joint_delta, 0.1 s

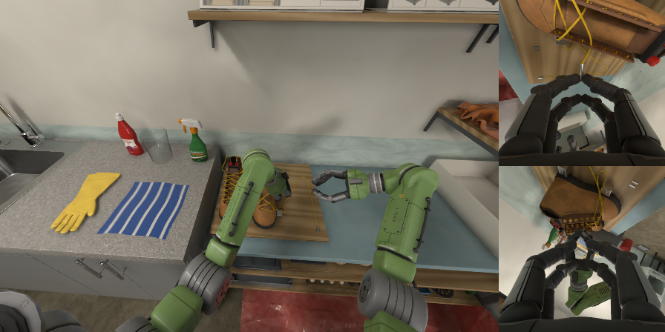R joints 28 2 64 52 125 -144 -138, 557 -197 247, 27 84 -48, -86 -2 -52, 14, tips 18 -15 146, 18 15 146, -18 15 147, -18 -15 146. L joints -25 12 43 74 50 -117 -103, 594 -91 188, 41 -41 -81, 91 23 35, 1, tips 18 7 146, 18 -10 146, -18 -6 146, -18 6 146. Torso joints 674. Base. Camera 116 13 729, 74 4 -67, 6 -100 0

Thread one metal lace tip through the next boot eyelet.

R492534509417545488561501t500500500i500501500m500499500r500501500 L550492495519610504512499t500494497i500509496m500509496r500491496 T502 B500500500
